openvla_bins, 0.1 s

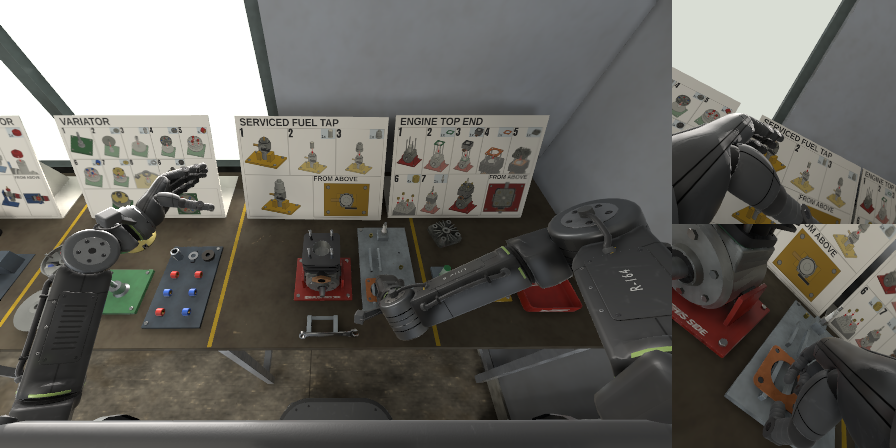R 111 187 679, 0 61 79, 1 -79 61, 12, tips 14 22 91, 14 57 92, 5 37 62, -8 34 56, -18 33 50. L -255 -72 528, 90 -17 41, 35 84 -42, 81, tips 13 10 103, 18 -89 104, 3 -89 105, -11 -90 102, -24 -88 86. Base. Head 0 53. Camera 676, 0 -60 -80

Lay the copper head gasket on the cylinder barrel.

128 128 128 128 128 128 38 128 128 128 128 128 128 128 128 128 128 128 128 128 128 128 128 128 128 128 128 128 255 128 128 128 128 128 128 128 128 128 128 128 128 128 128 128 128 128 128 128 128
